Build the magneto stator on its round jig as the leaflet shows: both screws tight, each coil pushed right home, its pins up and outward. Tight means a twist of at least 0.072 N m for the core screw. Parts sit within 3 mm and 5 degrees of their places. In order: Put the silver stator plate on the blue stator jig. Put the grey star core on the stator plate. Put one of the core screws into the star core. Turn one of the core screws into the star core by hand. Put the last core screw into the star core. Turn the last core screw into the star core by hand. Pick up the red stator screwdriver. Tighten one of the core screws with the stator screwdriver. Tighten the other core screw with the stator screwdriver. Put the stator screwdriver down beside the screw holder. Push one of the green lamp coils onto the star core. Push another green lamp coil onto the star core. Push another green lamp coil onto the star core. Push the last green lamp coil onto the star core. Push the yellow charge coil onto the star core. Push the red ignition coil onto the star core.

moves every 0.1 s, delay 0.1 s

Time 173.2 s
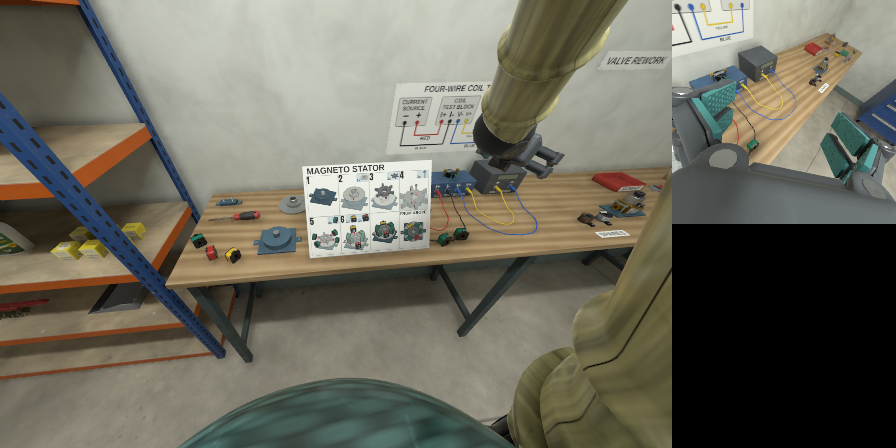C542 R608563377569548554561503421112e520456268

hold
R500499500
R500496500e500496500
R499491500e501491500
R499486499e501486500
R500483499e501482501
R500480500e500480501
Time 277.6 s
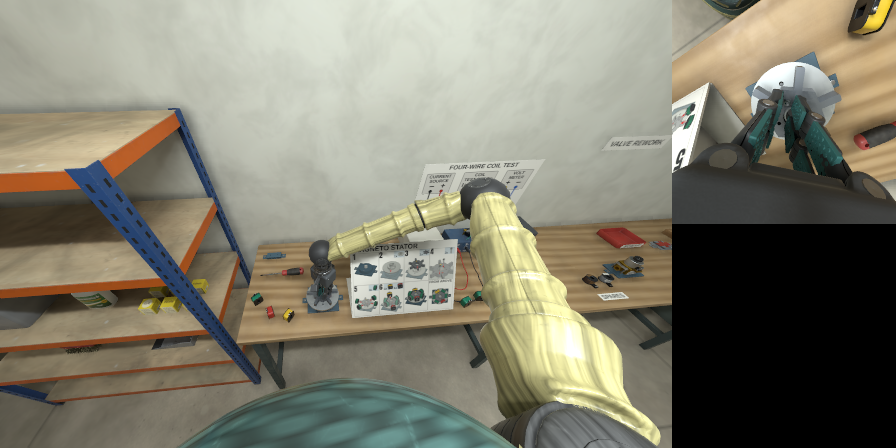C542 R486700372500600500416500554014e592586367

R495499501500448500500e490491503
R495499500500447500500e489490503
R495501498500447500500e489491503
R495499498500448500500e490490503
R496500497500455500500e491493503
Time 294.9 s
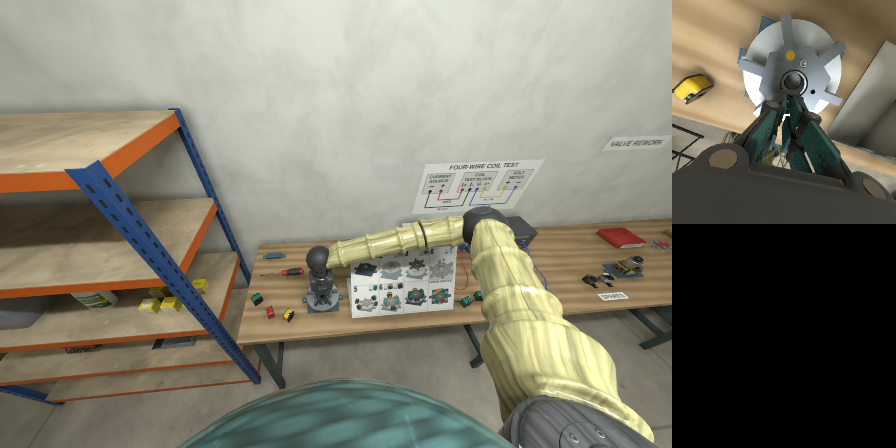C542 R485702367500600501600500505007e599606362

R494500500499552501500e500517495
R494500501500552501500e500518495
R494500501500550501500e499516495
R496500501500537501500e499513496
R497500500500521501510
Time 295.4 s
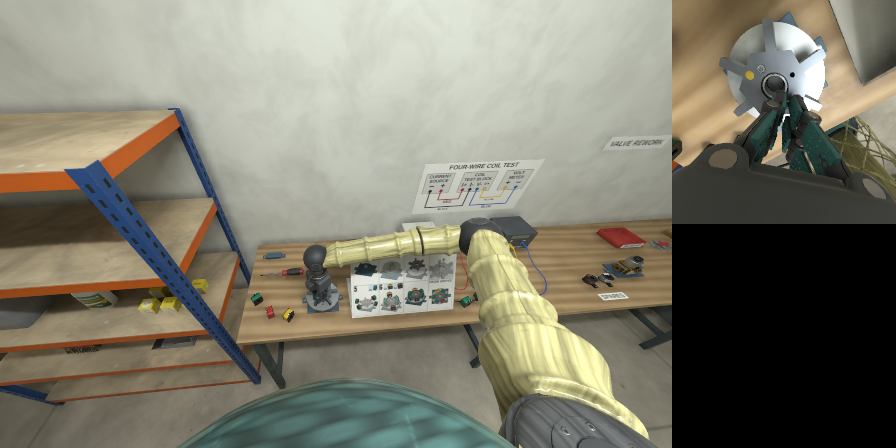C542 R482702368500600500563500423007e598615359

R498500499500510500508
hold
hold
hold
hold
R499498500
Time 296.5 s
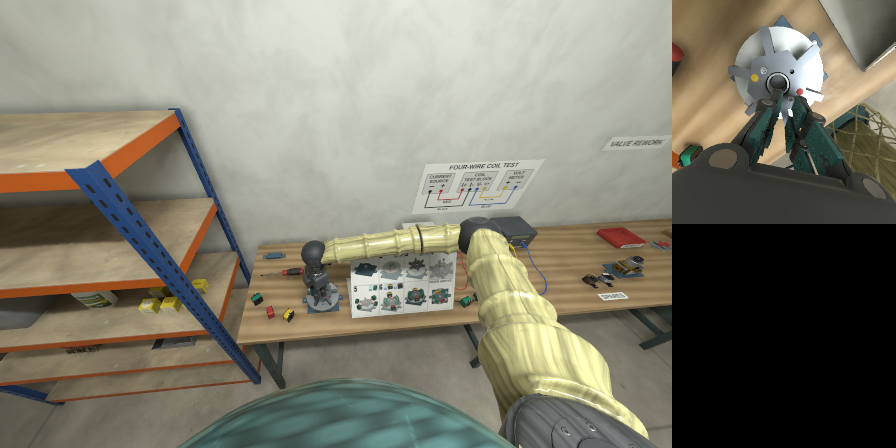C542 R481697369500600500560500420019e598614360

R480488521500463500500e479486511
R478489523500458500505e477487511
R477489524500457500500e475486511
R477490524500457500504e475486510
R477492524500457500500e474488509
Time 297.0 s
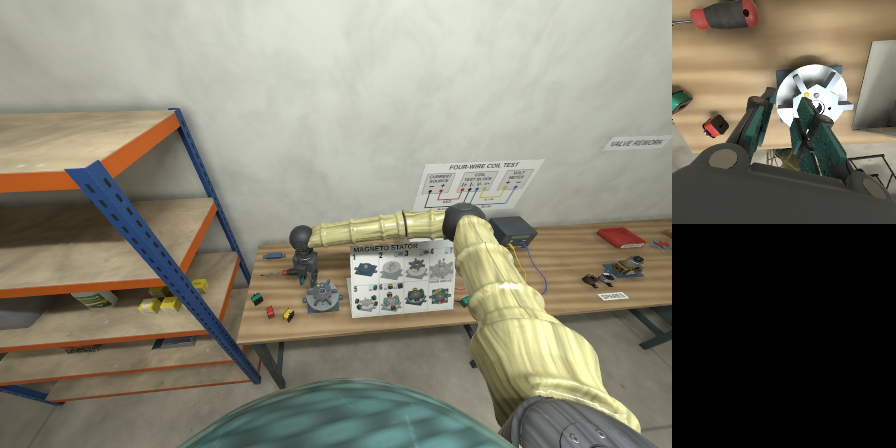C542 R470691381500600500598500480033e587606366

R477497523500456500505e474491508
R478504523500456500500e474496506
R480512522501457500505e475501504
R480517521501456501500e474503503
R480519521500456501505e473505503
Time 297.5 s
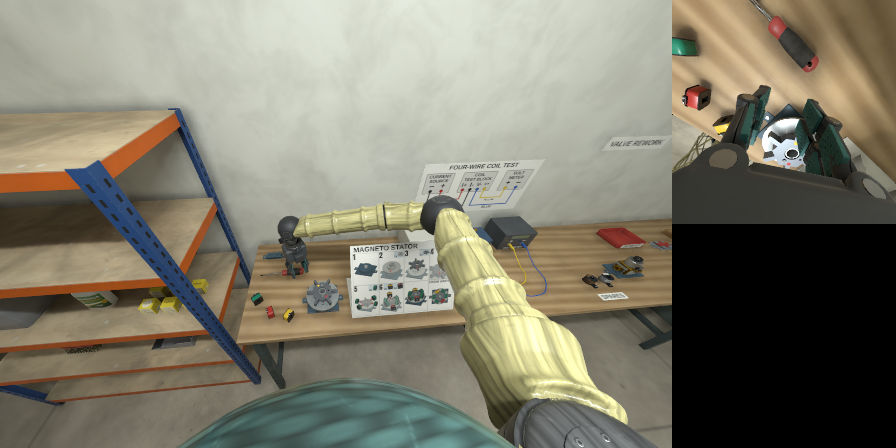C542 R458693394500600500581500558045e572603370

R480520521500457500500e471507502
R480520520501457500504e472508501
R481519519501458500500
R483517518500461500500
R487512514500471501500
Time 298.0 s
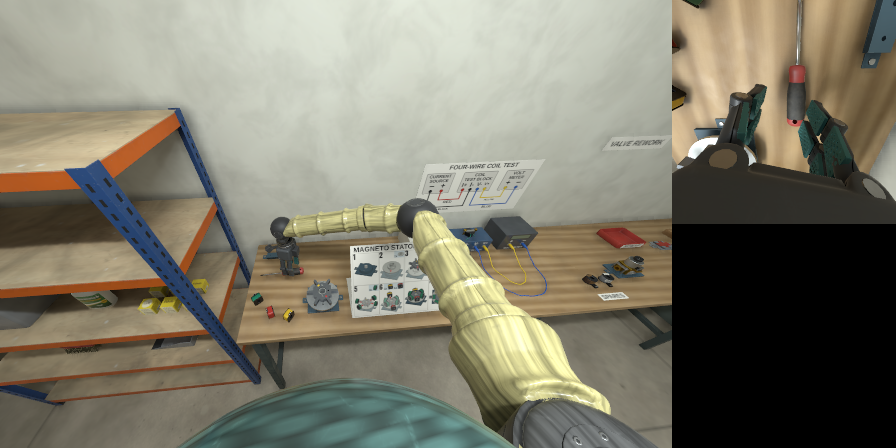C542 R447703405501600500514500599054e557606371

R492508509501482501500
R496503504501491500500
hold
R500500499
hold
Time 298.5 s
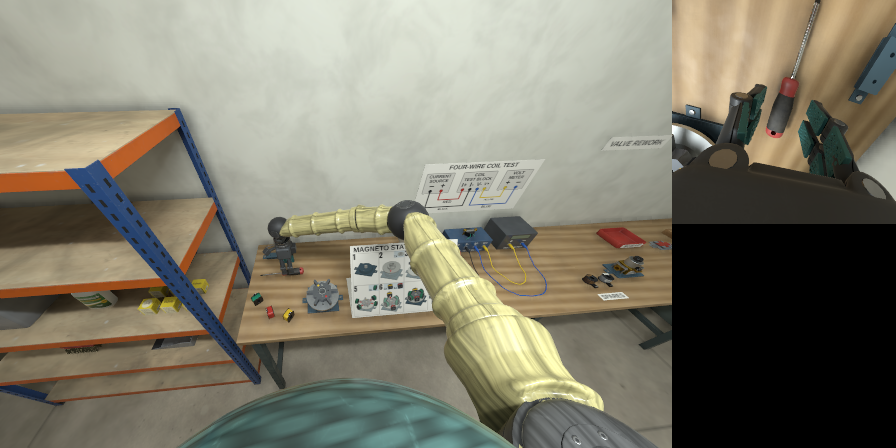C542 R444706409501600500490500600054e550607371

hold
hold
R501503500
R501507500500500500496
R502513500500501500500
R502518500
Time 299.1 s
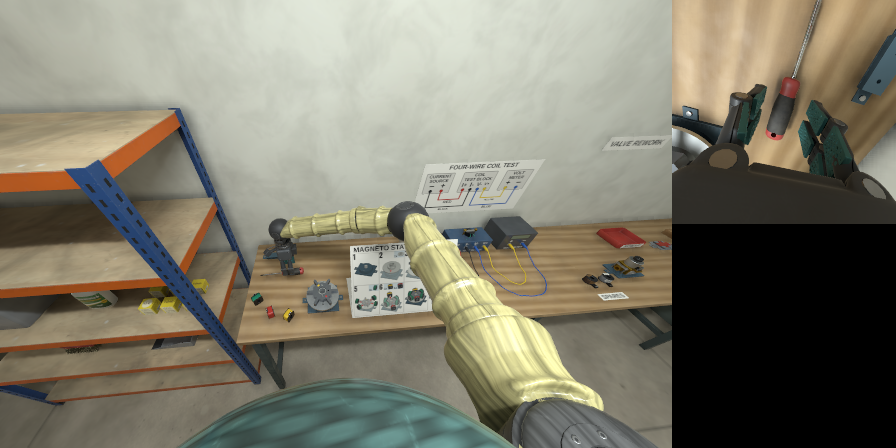C542 R444708409500600500490500600052e550608370

R502519499
R500516499
R499511500
R500506500
hold
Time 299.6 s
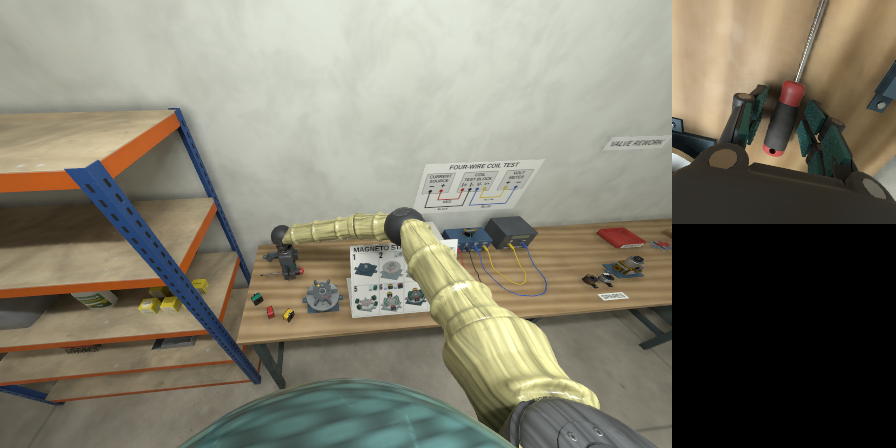C542 R445717408500600500491500600050e549613369

hold
R500500500500500500460
R499500500500500500460
R499500500500500500460
R500500499500500500465
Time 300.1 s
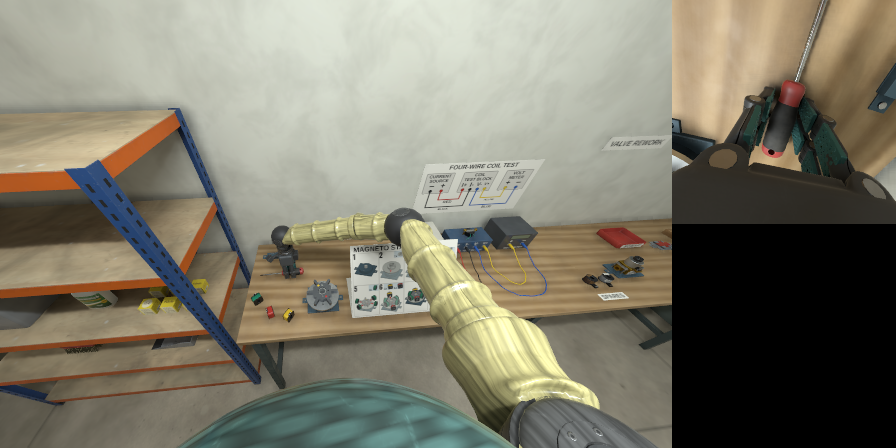C542 R445717409500600500491500600032e548613369

hold
hold
R500500500
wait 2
R500495500
R500489500500501500500e504497500
R498481499500503500500
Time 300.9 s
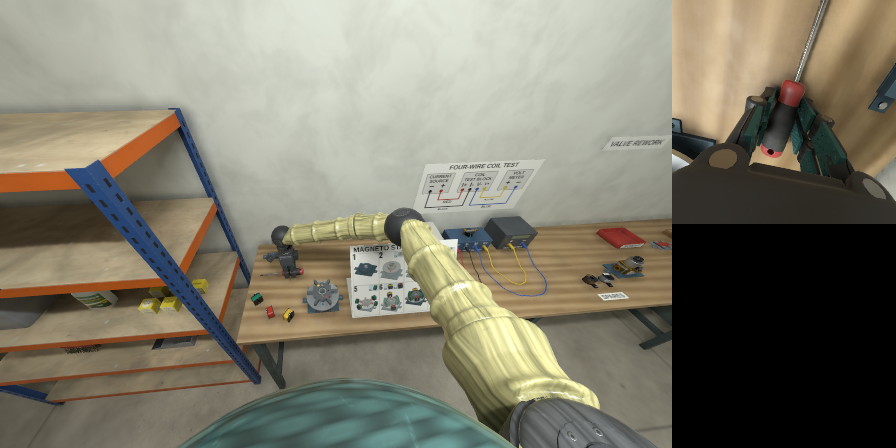C542 R445717408500600500491500600032e549613369

R494476498500506500500
R485478496500516500500
R476485493500526500500
R468492489500535500500
R465495489500540500500e472506497
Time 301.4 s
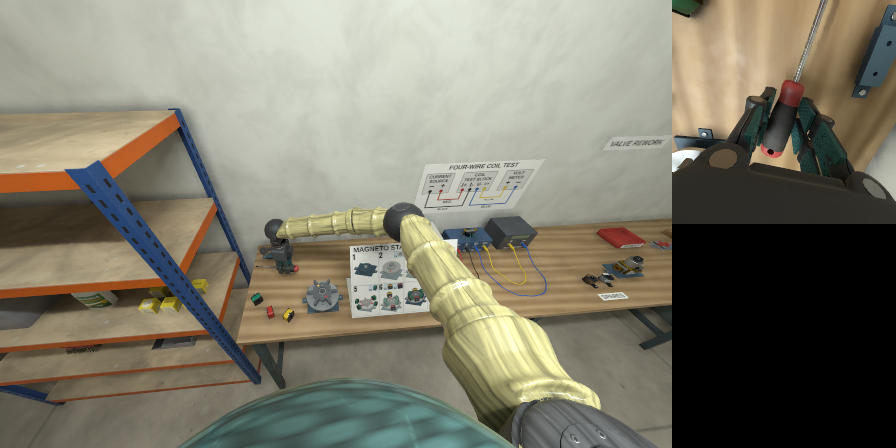C542 R439707407500600500515500599032e546609370

R464498488500540500500e471509495
R467501489501538501500e473509494
R475508492501530501500
R484516495500519500500
R492521497500509500500
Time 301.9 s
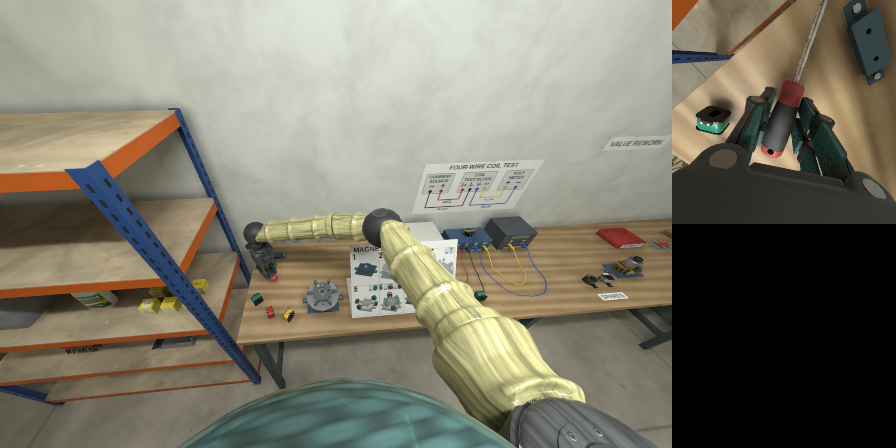C542 R422707401500600500575500566032e531613368

R498521499
R500515500
R500510499
R500506500
R501504500
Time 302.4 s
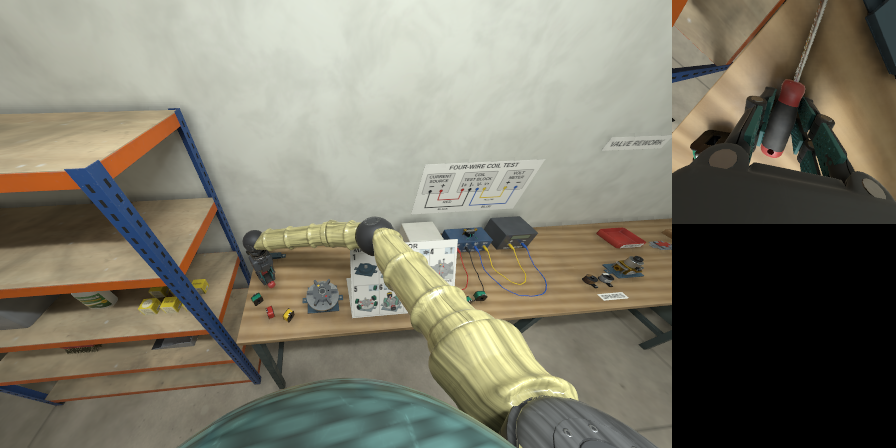C542 R420717400500600499580500560032e527619365

hold
hold
R500501500500501500512
hold
hold
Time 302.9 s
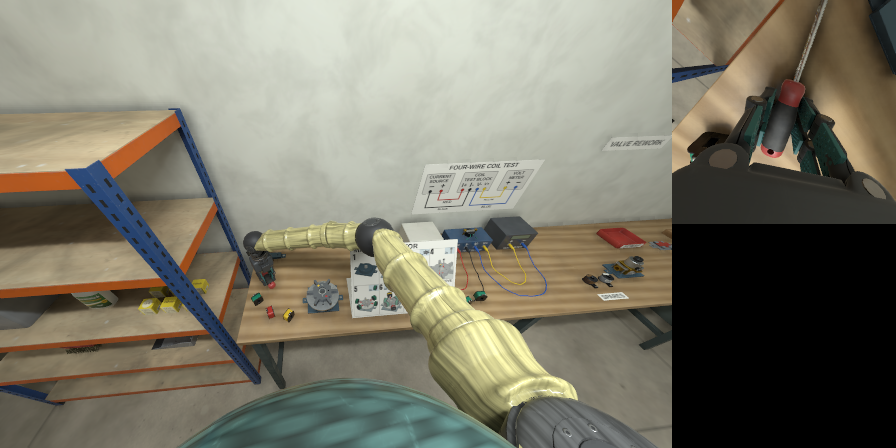C542 R420717401500600499580500560032e527619365

hold
R500499500502500501500
R501498500505500503500
R502497499510500507500
R502495497515500512500
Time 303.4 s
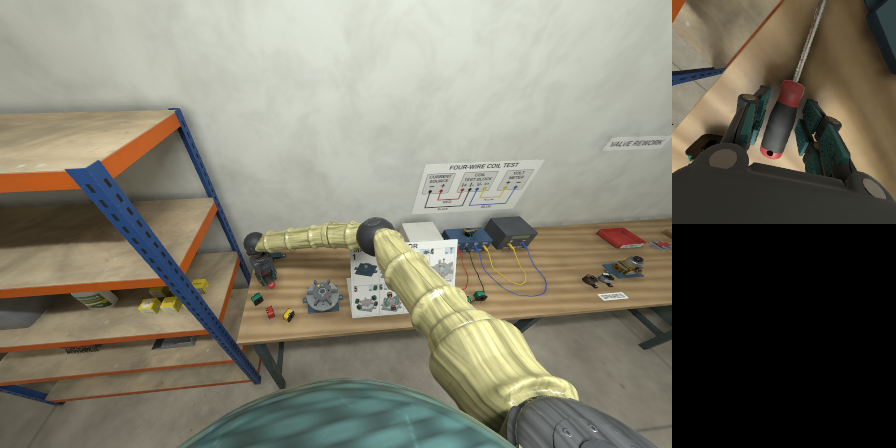C542 R420717401498600503581500559044e529619366

R502495496519501515500e537498505
R502495495521501516500e537504502
R502496495522500516500e534510499
R501497495522500516500e532518495
R501499496521500516500e530527490
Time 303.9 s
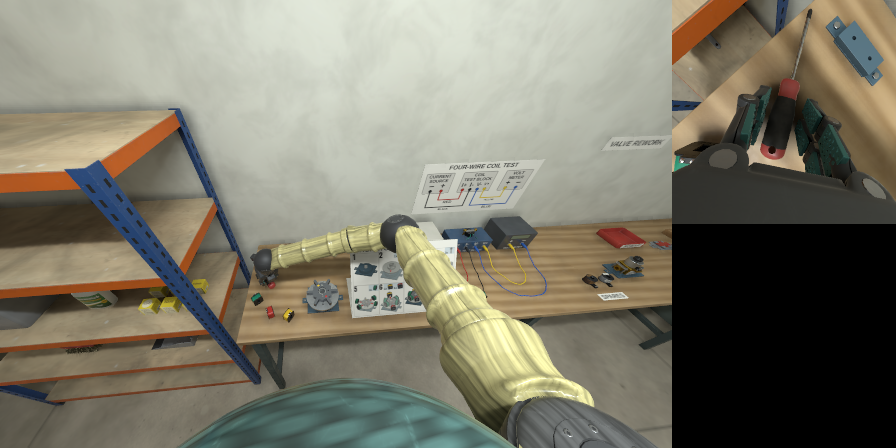C542 R421715399474589538581499558044e547619368

R501499497521500516500
R501499498518500513500
R500500498513500509500
R500500500508500506460
R500500500503500503460
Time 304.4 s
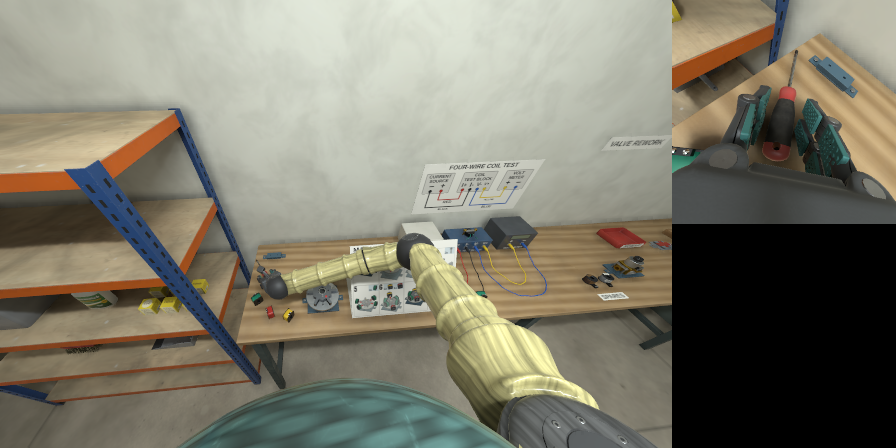C542 R422714398455563563581500558044e559633362

R500500501501500500460
hold
R500500500500500500500
R500500500
hold
hold
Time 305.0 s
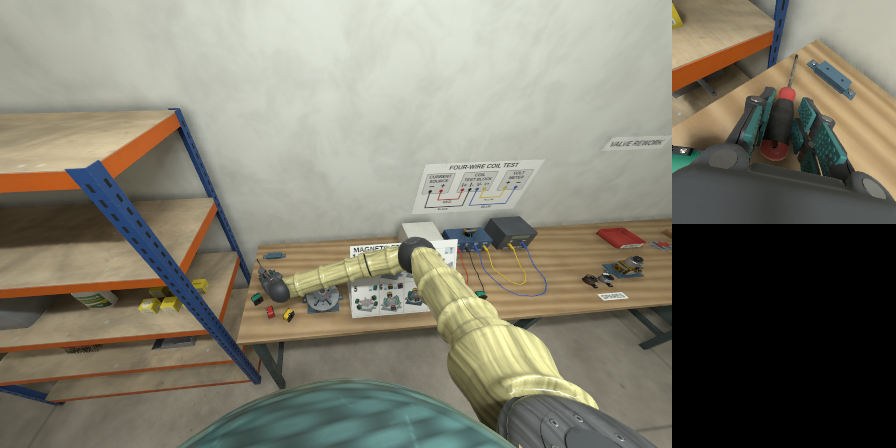C542 R422714398453560565581500558032e560635361

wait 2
R500495500
R500488500
R502478499501499498500
R506470498501498495500
R515466496502495488500
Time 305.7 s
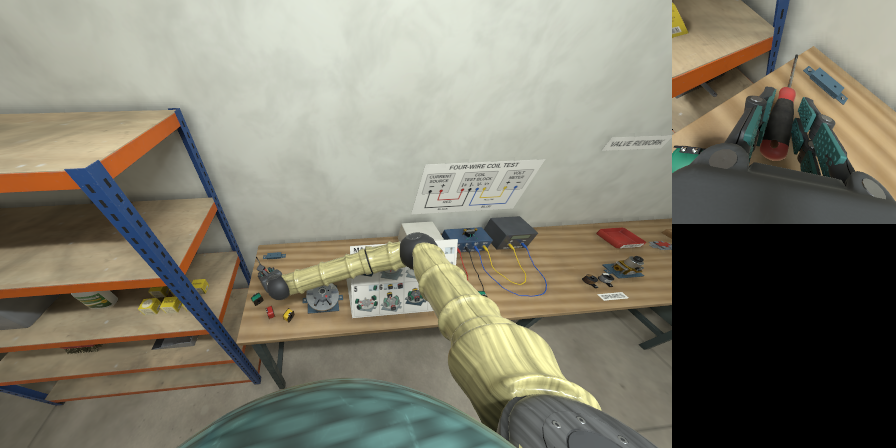C542 R422707397454560565581498559032e561632362

R524465493504491479500
R533466489505487472500
R538466488504485468500e502429516
R540466488503483466500
R540466488501482466500
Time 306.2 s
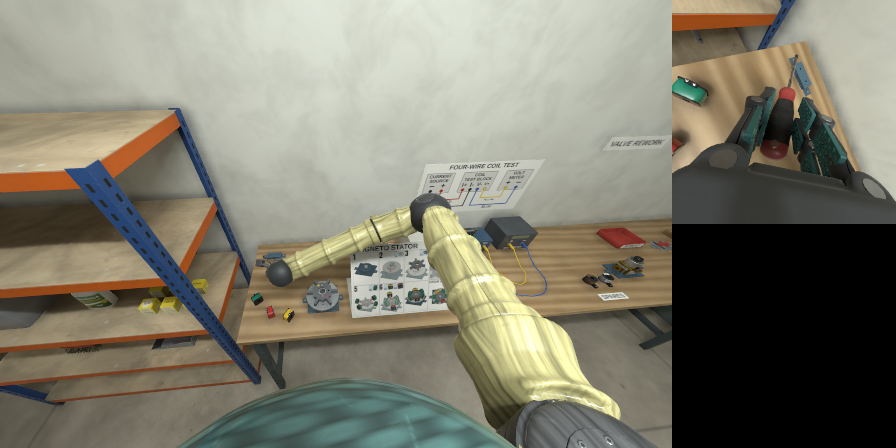C542 R438689392470573562556462573032e564602371

R540465487500482466500
R541465487498481467500e496431499
R541465487497480467500e497435495
R541466487495480468500e497438493
R540466487494480469500e497441490
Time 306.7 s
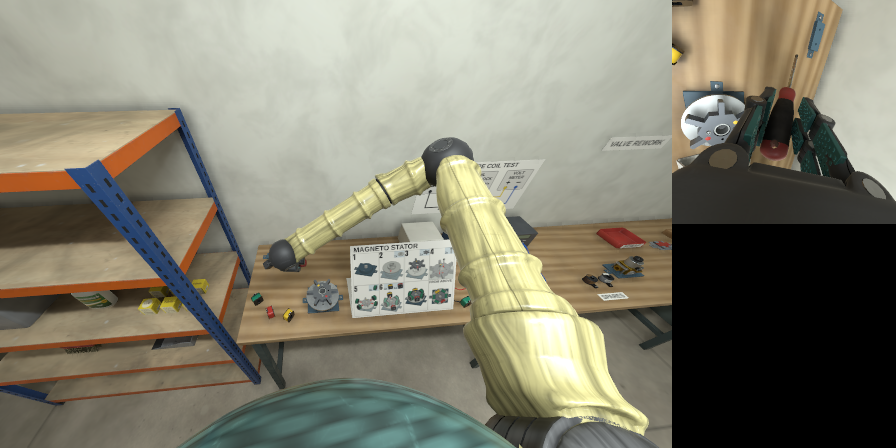C542 R460670385497584554497446584032e563564372

R539466488492480469500e497445488
R535472489491480469500e492454488
R529481490489479470500e487466491
R519498493488480472500
R510511497488482475500
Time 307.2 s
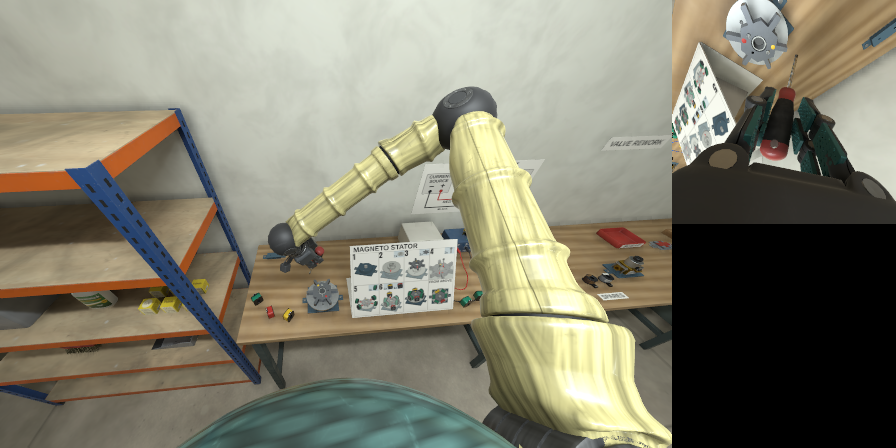C542 R478657379525586544441478578032e561538367

R503514499491487481500
R500510500494491488500
R500505500497496494500
hold
hold
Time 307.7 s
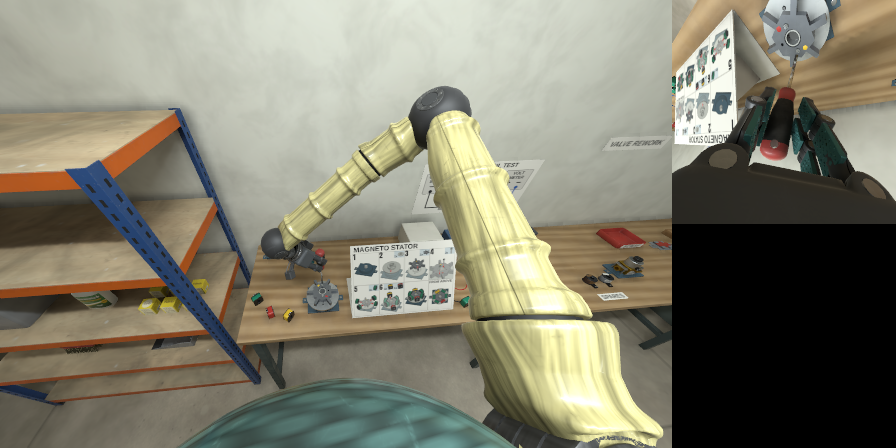C542 R480662378540583539426504567032e549538367

hold
R500501499500499500500
R500502499
R500504498500498501500
R500505498500497501500
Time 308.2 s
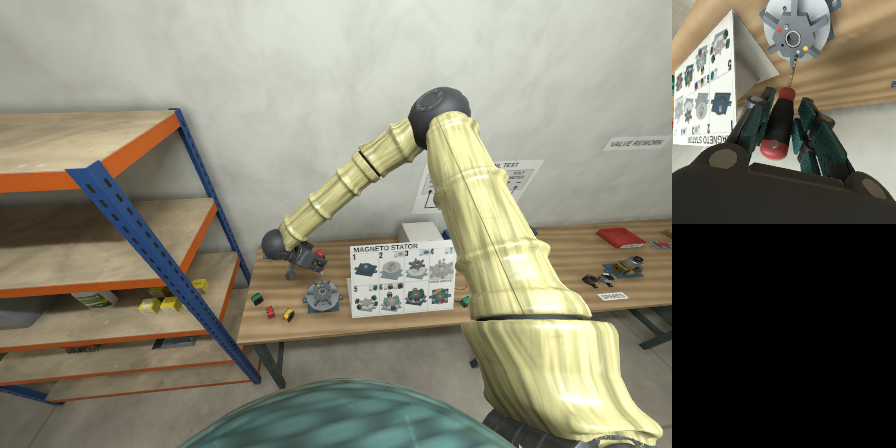C542 R480663378539583539425504566032e549538367

R500506498
R499505499
R499504499
R499503499499501500500
R499502500499507500500
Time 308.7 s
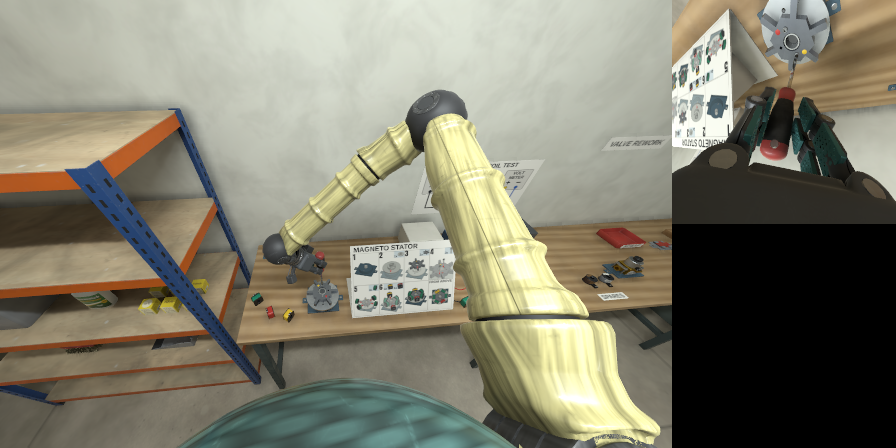C542 R480666377538583541424503564032e548539367

R499502501499513501500
R498502502499516501500
R498502502499517501500
R498502502499517501500e499512504
R498502502500517501500
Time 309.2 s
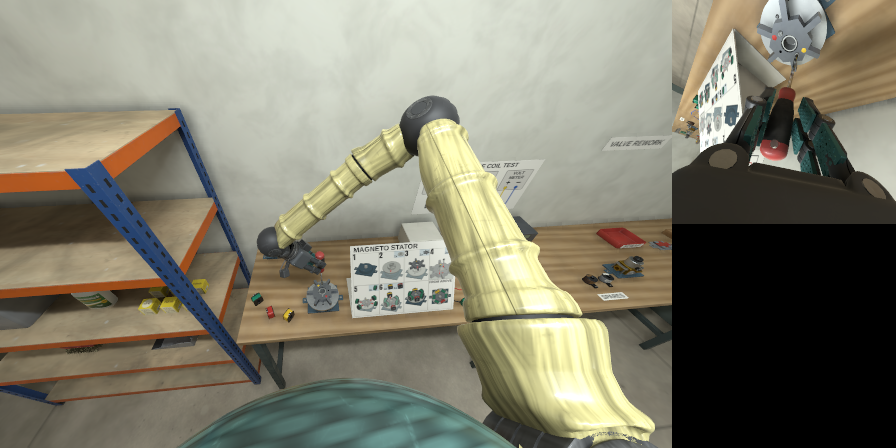C542 R479666378547583530442503582032e546542368

R499502502500516501500
R499502502499517501500
R499502502500517501500
R499502502500517501500
R499502502500517501500
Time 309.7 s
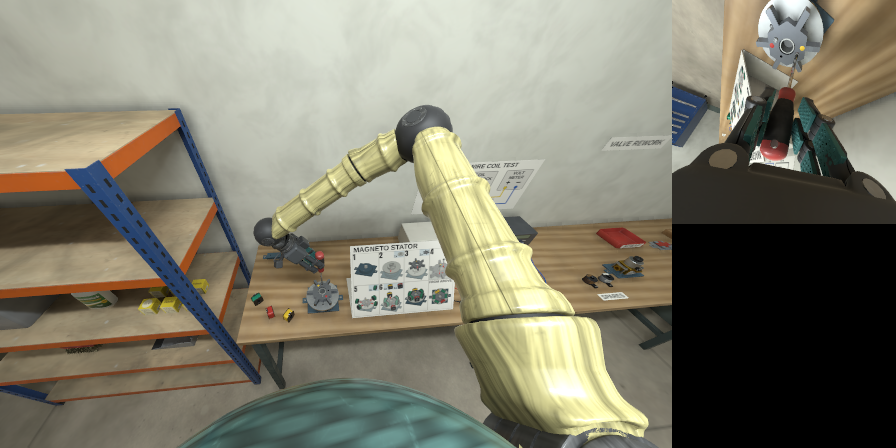C542 R478666380554583514470503595032e544546369

R499502503500517501500
R500502503500517501500
R500502502500517501500
R500502501500511501500
hold
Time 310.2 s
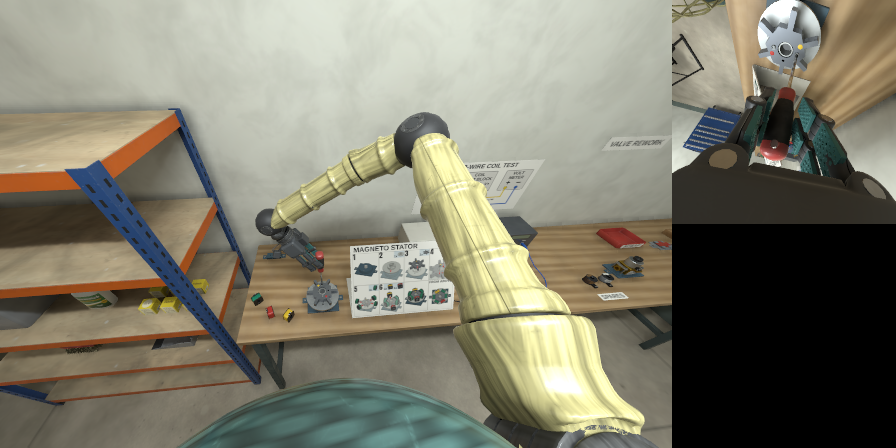C542 R478666381556583498499504600032e544550370

hold
R500501499500498501500
R500499499500496501500
R500496499499497501500
R500493500
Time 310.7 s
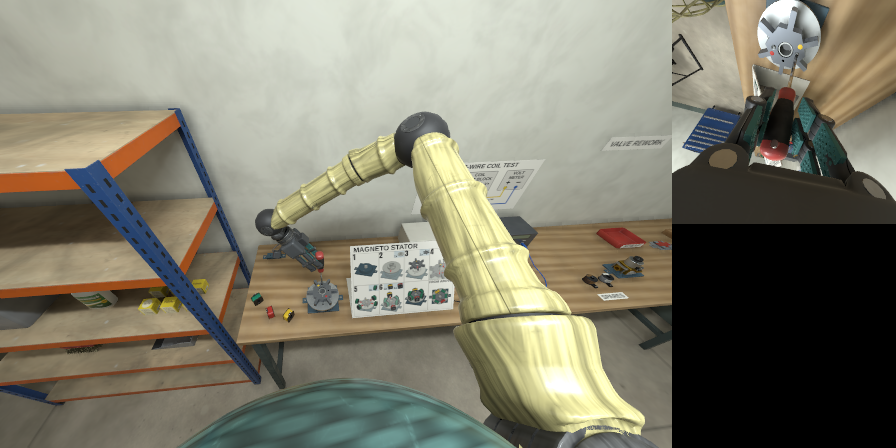C542 R478665381555583500496503600032e544550370

R500491500
R500492500
hold
hold
hold
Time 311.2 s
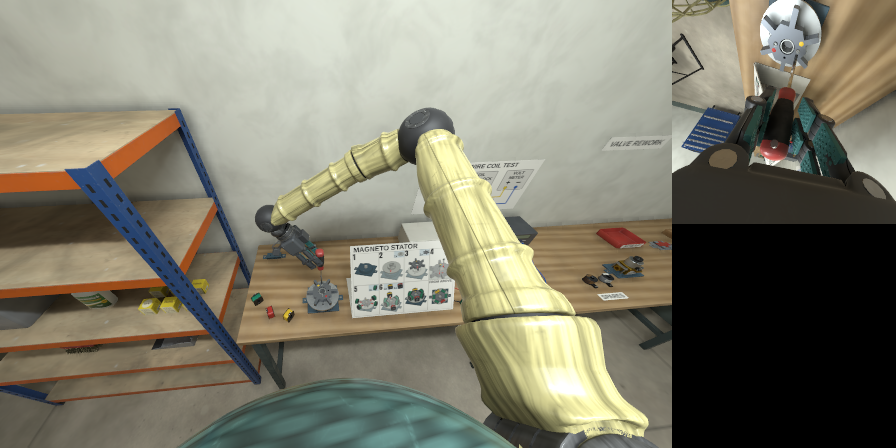C542 R478662381555584499496504600032e546548370

R500499497501502500500
R500499494501506500500
R501500489500513500500
R502501484499519500500e509507502
R502501483500521500500e512508502
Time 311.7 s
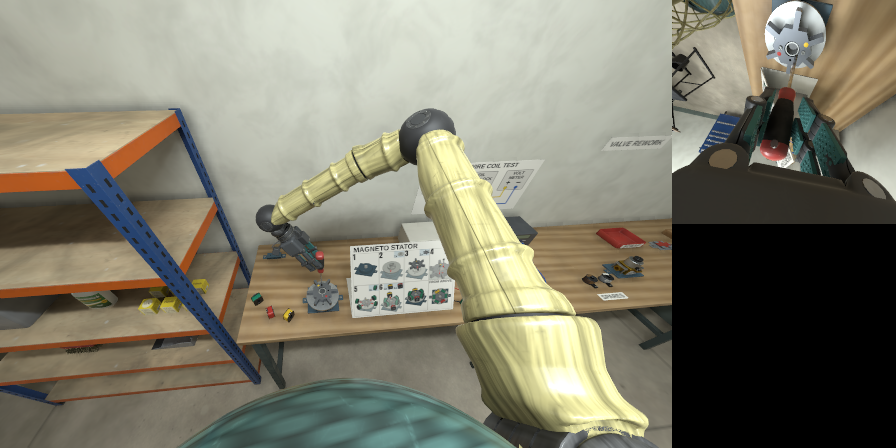C542 R479662378554584492510503599032e547548370

R502501484500520500500
R502500487500515500500
R501499492500510500500
hold
R500500499
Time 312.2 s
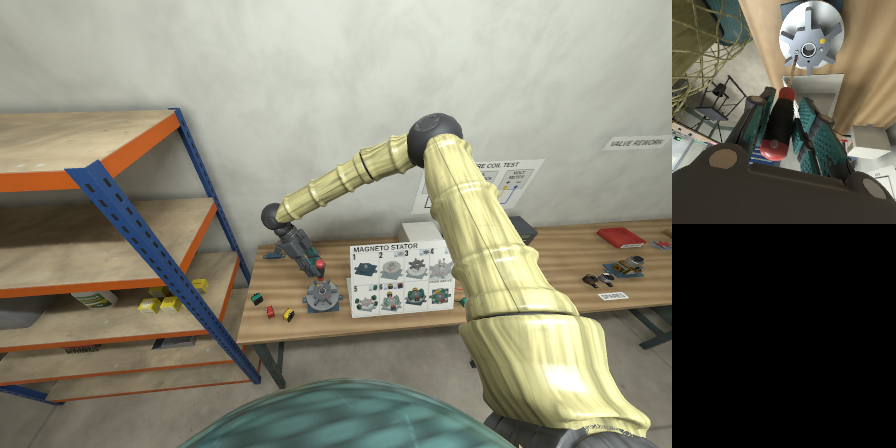C542 R479662371550584477537503593032e552551370

hold
hold
R499500499500499500500
R499501499500498500500
R500504499499496500500
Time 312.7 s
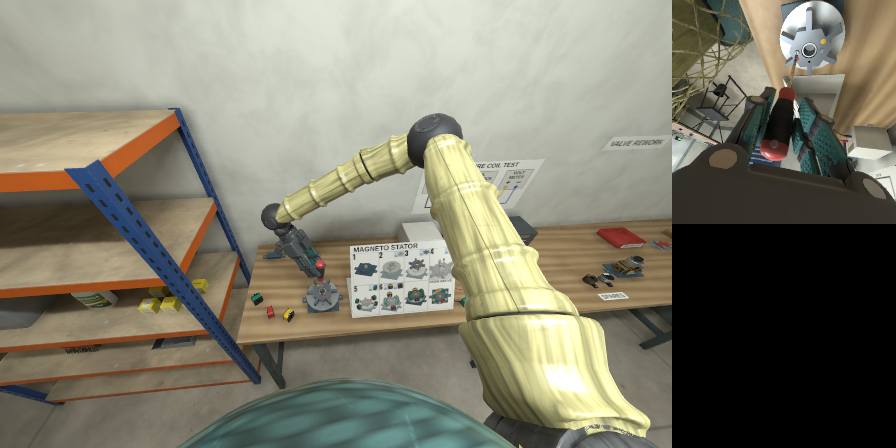C542 R479663371550584478536503593032e552551370

R500505499499496500500
R500505499500497500500
R499505499
R499504499500499500500
R499503500500500501500
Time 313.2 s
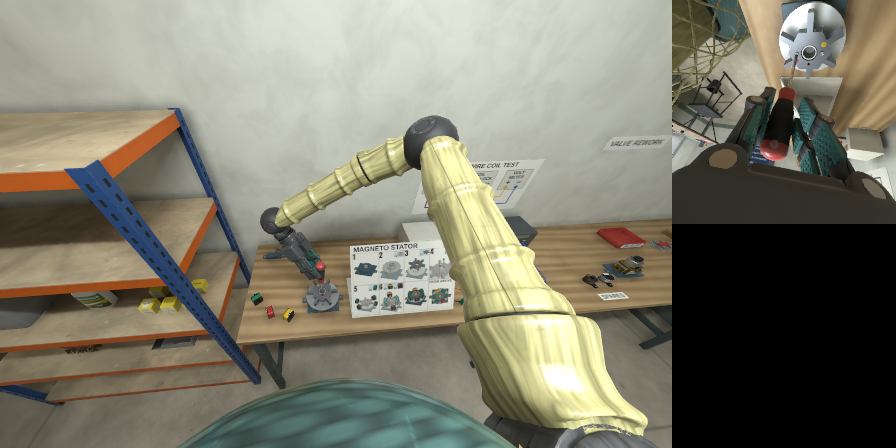C542 R479665371552583480531503595032e550552371

R500502501499507501500
R501502502500515501500
R501502502500518502500
R502502502500518501500
R502502502500518501500
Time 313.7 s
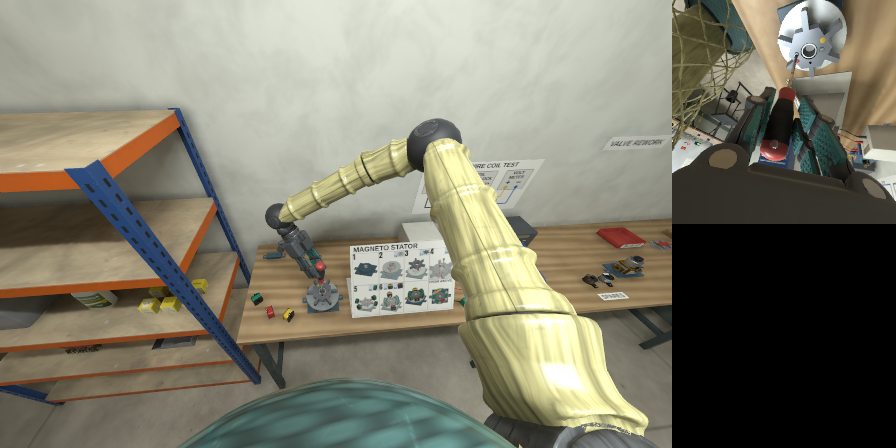C542 R480665372546583470550504587032e552553371

R502502502500518501500
R502502502500519501500
R502502502500519501500
R502502501500518501500
R502502501500518501500
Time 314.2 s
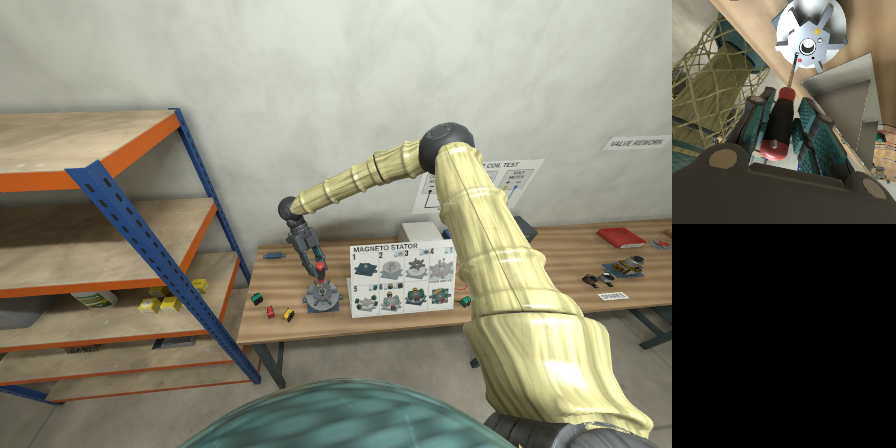C542 R481665373534583456576504565032e560555371

R502502501500519501500
R502502501500519501500
R503502501500519501500
R502502501500518500500
R501502500500512500500
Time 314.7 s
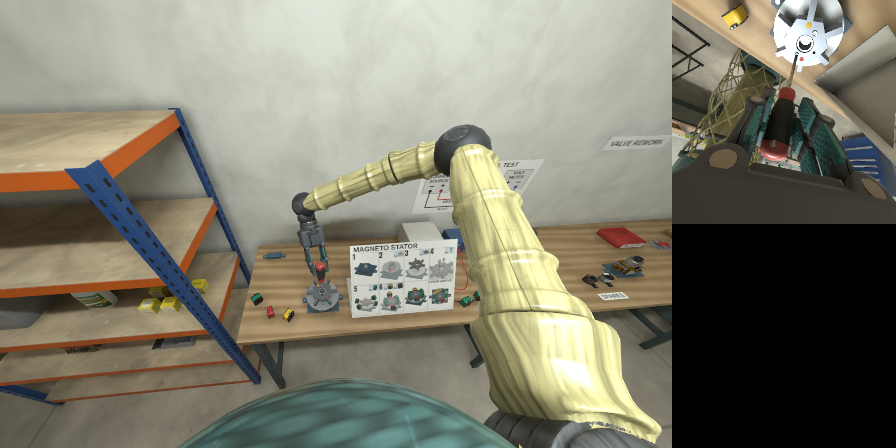C542 R482665374518583448593504537032e569556370

hold
hold
R499501499500498501500
R499499499500496501500
R499496500
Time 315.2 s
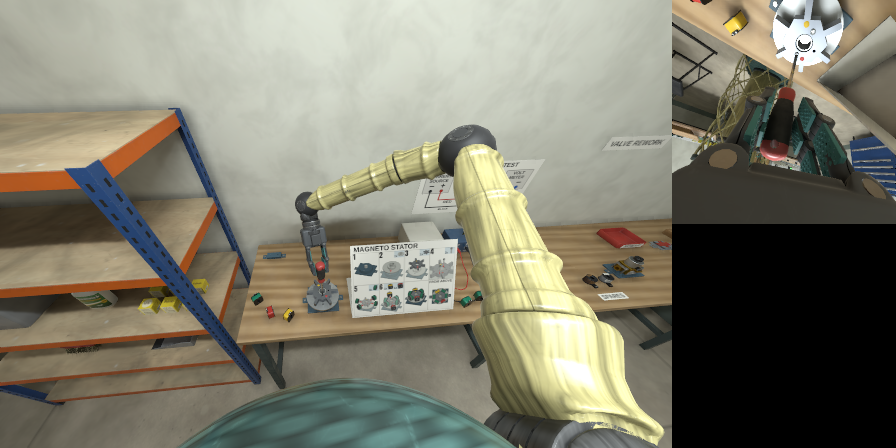C542 R483665374516584447594504534032e571556370

R499493500
R500491500
R500492500
R500495500
hold
